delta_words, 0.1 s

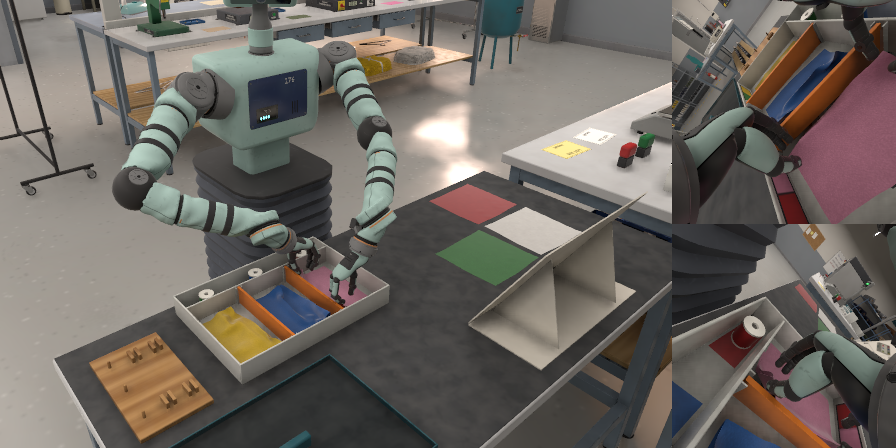R -84 810 1189, 8 100 6, 77 -10 64, 20, tips 13 23 104, 18 55 105, 3 55 105. L 19 807 1072, 8 100 6, 76 -10 64, 19, tips 13 -23 104, 18 -55 105, 4 -55 106. Base. Camera 856, 0 50 87, 100 0 0

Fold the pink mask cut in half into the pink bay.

R left 3 up 13 near 2 tipaway 0 open 1t500499500i500500500m500500500 L left 4 up 12 near 2 tipaway 0 open 2t500500500i500500500m500495501 B500500500
